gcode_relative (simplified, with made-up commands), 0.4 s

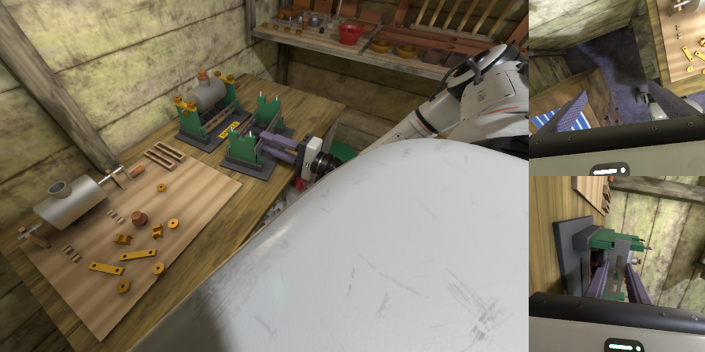R 474 -420 89, 98 21 -2, 2 0 100, 34. L 466 398 295, 0 0 -100, 0 -100 0, 128. Base. Head -46 50. Camera 124 -55 529, 45 -46 -77, -72 -70 0

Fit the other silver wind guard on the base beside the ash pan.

T1 G91 G1 X0.8 Y-0.6 Z-4.1 A0.1 B-0.6 C0.0 S23.3
